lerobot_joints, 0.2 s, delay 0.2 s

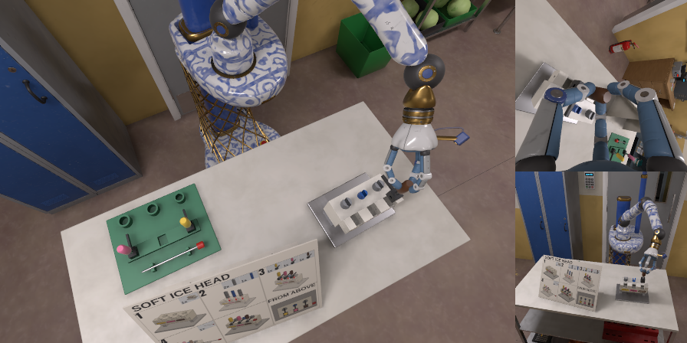R joints -35 41 -26 77 -30 36 123, 733 95 250, 63 -36 -69, -2 -90 44, 22, tips 0 -19 146, 16 10 145, -17 9 146. Torso joints 577. Base. Camera 747 -327 886, -34 20 -92, 54 84 -2
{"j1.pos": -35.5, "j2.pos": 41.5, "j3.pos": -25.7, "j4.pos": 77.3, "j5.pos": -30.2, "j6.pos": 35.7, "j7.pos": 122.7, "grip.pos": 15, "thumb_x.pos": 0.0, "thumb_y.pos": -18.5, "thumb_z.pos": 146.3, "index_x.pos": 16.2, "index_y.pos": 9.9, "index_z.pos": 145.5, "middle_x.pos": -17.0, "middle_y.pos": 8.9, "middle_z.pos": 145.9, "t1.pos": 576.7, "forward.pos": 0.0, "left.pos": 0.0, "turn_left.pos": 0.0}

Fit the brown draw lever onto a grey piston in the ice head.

{"j1.pos": -35.9, "j2.pos": 42.5, "j3.pos": -25.6, "j4.pos": 76.2, "j5.pos": -30.0, "j6.pos": 36.0, "j7.pos": 123.2, "grip.pos": 5, "thumb_x.pos": 0.0, "thumb_y.pos": -8.0, "thumb_z.pos": 141.8, "index_x.pos": 6.0, "index_y.pos": 3.9, "index_z.pos": 140.3, "middle_x.pos": -4.8, "middle_y.pos": 1.1, "middle_z.pos": 139.0, "t1.pos": 576.8, "forward.pos": 0.0, "left.pos": -0.1, "turn_left.pos": 0.0}
